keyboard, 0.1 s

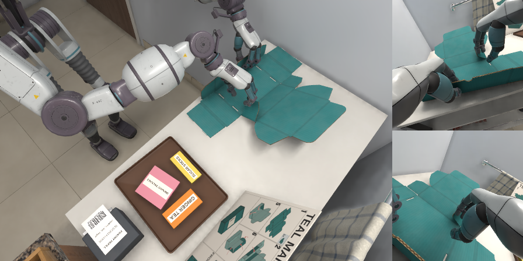R 162 756 522, 23 97 -5, 78 -22 -58, 40, tips 22 27 153, 30 88 154, 6 88 154. L 184 782 698, -10 96 -26, -78 9 62, 0, tips 22 -57 150, 29 -72 153, 6 -77 153. Base. Camera 820, 0 89 45, 100 0 0

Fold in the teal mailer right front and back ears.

R> a17 r11 w2 l1
